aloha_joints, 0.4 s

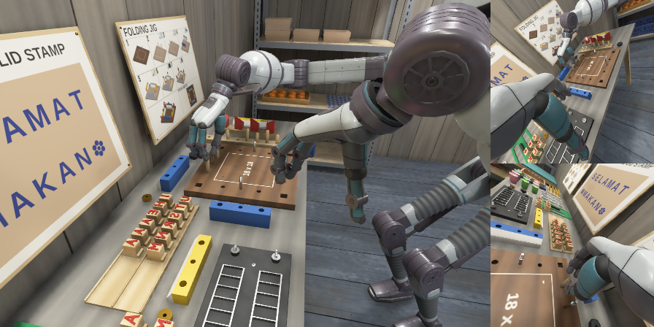R joints 113 37 -70 91 72 -61 12, 882 -57 89, 6 6 -100, 76 64 8, 20, tips 21 38 153, 33 78 155, 9 78 154. L joints 112 67 -54 102 105 -80 -25, 712 338 212, 0 0 -100, -50 86 0, 119, tips 22 14 152, 30 -130 154, 6 -130 154. Torso joints 289. Camera 893 695 479, -14 -86 -50, -99 15 1
[1.946, 1.164, -0.951, 1.776, 1.828, -1.391, -0.436, 1.00, 0.022, 0.014, 0.152, 0.030, -0.130, 0.154, 0.006, -0.130, 0.154, 1.967, 0.649, -1.225, 1.583, 1.255, -1.057, 0.206, 0.17, 0.021, 0.038, 0.153, 0.033, 0.078, 0.155, 0.009, 0.078, 0.154, 0.289]

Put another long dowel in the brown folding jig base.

[1.945, 1.163, -0.951, 1.774, 1.828, -1.390, -0.437, 1.00, 0.022, 0.014, 0.152, 0.030, -0.130, 0.154, 0.006, -0.130, 0.154, 1.962, 0.802, -1.172, 1.685, 1.446, -1.089, -0.013, 0.16, 0.021, 0.038, 0.153, 0.034, 0.078, 0.155, 0.009, 0.079, 0.154, 0.289]
